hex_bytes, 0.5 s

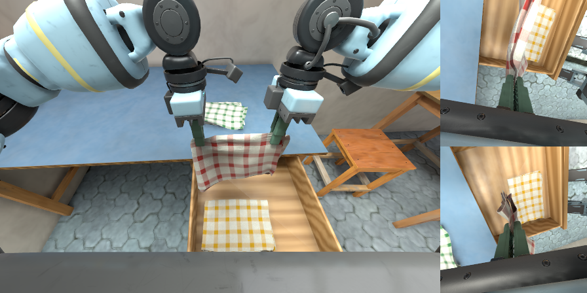R 127 256 229, -7 98 -18, 2 -18 -98, 4. L -47 257 224, 7 98 -17, 4 -17 -98, 4. Base. Head 0 52. Camera 1253, 0 78 62, 100 0 0

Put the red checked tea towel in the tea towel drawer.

8399CA8D27347FD7FAF1581A9DA8D77328177FEFFF800800800800800
